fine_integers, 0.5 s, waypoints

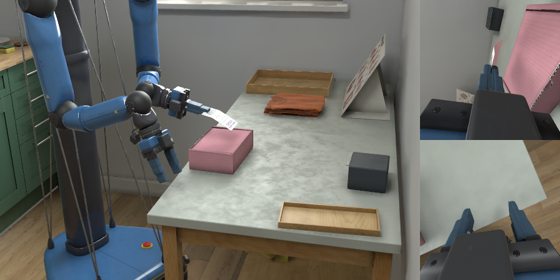R 535 -149 832, 43 6 -90, 15 -99 0, 62. L 431 141 927, 92 33 -21, -20 -7 -98, 0. Base. Camera 1613 -1222 1530, -61 71 -37, 77 64 -3
53450,-14861,83205,-30229,-2247,-6918,6191,43066,14066,92683,-15288,10768,-8715,33,0,0,0

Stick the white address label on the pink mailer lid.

53425,-14877,83223,-30216,-2246,-6916,6191,43571,14398,90127,-15286,10760,-8710,0,0,0,0
